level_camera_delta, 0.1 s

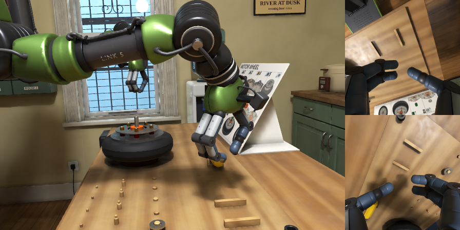R 91 178 509, -1 100 1, -76 0 -65, 32, tips 0 -25 129, 12 24 130, -12 24 130. L -139 116 1152, 0 100 0, 42 0 91, 16, tips 0 17 129, 12 -16 131, -12 -16 131. Base. Camera 284, -1 18 98, 100 4 0

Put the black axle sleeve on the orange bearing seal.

R539515445499520499501t500500500i500500500m500500500 L500500500500500500501t500500500i500500500m500501500 B500500500
